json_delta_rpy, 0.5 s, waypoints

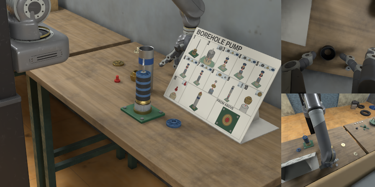R 736 -46 34, 0 0 -100, -20 98 0, 76, tips 0 -51 176, 30 122 160, 0 48 178, -30 125 157. Base. Camera -523 -1358 806, 55 71 -44, 80 -60 2

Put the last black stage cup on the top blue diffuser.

{"arm": {"position": {"x": -0.3, "y": 0.7, "z": -10.2}, "rotation": {"roll": 0.0, "pitch": -0.1, "yaw": 0.0}, "thumb": {"thumb_x": 0.0, "thumb_y": 0.9, "thumb_z": 0.0}, "index": {"index_x": 0.0, "index_y": 4.0, "index_z": -3.9}, "middle": {"middle_x": 0.0, "middle_y": 0.4, "middle_z": 0.0}, "ring": {"ring_x": 0.0, "ring_y": -0.1, "ring_z": 0.1}}, "base": {"forward": -0.1, "left": 0.0, "turn_left": 0.0}}
